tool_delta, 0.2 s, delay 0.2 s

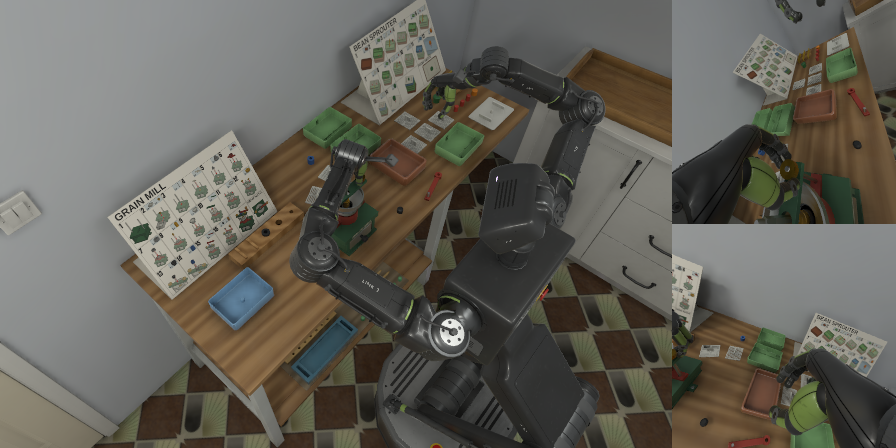R 269 970 1097, -20 97 -16, -62 1 79, 33, tips 15 23 125, 24 71 125, 6 71 125, -10 41 66, -21 39 60. L 52 1082 947, 0 100 0, -13 0 -99, 24, tips 19 -26 124, 23 -69 126, 5 -63 125, -10 -43 56, -22 -42 51. Base. Camera 1287, -1 81 59, 100 1 0

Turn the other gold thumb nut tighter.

R500500500500500500499t500501500i500500500m500500500r500500499l500500500 L502500500499500500510t497504500i501497499m501490501r500503508l501503507 B500500500
